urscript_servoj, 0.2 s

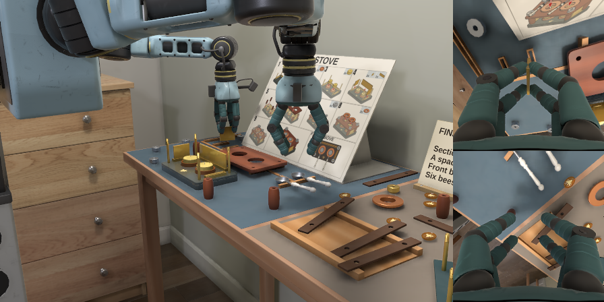R joints 106 63 -113 115 -87 80 -87, 433 -259 944, 0 0 -100, 73 -68 0, 33, tips 19 -25 131, 19 25 131, -19 24 131, -19 -24 131. L joints 73 36 -80 79 -103 87 -65, 546 188 881, 0 0 -100, -30 -95 0, 0, tips 19 7 130, 19 -8 131, -19 -7 131, -19 7 131. Torso joints 699. Base. Camera -125 -928 1179, 49 83 -27, 85 -52 -3
servoj([1.8583, 1.1044, -1.9678, 2.0027, -1.5140, 1.3884, -1.5236]) # right
rq_move(180) # right
set_thumb([0.019, -0.025, 0.131]) # right
set_index([0.019, 0.025, 0.131]) # right
set_middle([-0.019, 0.024, 0.131]) # right
set_ring([-0.019, -0.024, 0.131]) # right
servoj([1.2821, 0.6226, -1.4026, 1.3813, -1.8039, 1.5194, -1.1276]) # left
rq_move(255) # left
set_thumb([0.019, 0.007, 0.130]) # left
set_index([0.019, -0.008, 0.131]) # left
set_middle([-0.019, -0.007, 0.131]) # left
set_ring([-0.019, 0.007, 0.131]) # left
set_torso([0.699])
set_base([0.000, 0.000, 0.0000])

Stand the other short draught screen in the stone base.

rq_move(179) # right
set_middle([-0.019, 0.025, 0.131]) # right
servoj([1.3177, 0.6095, -1.3797, 1.5501, -1.7790, 1.6059, -0.8981]) # left
set_thumb([0.019, -0.005, 0.124]) # left
set_index([0.019, 0.011, 0.121]) # left
set_middle([-0.019, 0.011, 0.121]) # left
set_ring([-0.019, -0.011, 0.122]) # left
set_base([0.000, 0.000, 0.0001])
